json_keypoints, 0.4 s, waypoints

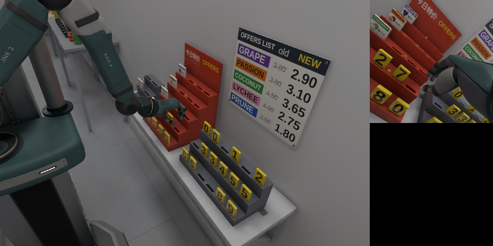R 30 553 144, -2 41 -91, -1 91 41, 20, tips 15 29 124, 24 65 126, 7 64 125. Base. Camera 687 174 688, -68 43 -60, 52 85 2
{"arm": {"points": [32.9, 503.3, 252.9, 30.7, 534.6, 135.3, 30.3, 571.3, 152.1], "thumb": [15.3, 29.1, 124.3], "index": [23.7, 64.7, 125.5], "middle": [6.5, 64.0, 124.7]}, "base": [0.0, 0.0, 0.000]}

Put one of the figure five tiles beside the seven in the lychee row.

{"arm": {"points": [48.0, 500.6, 254.0, 48.5, 532.8, 136.6, 48.4, 569.4, 153.6], "thumb": [15.4, 29.2, 124.3], "index": [23.6, 64.9, 125.5], "middle": [6.5, 64.1, 124.7]}, "base": [-0.1, 0.0, 0.000]}
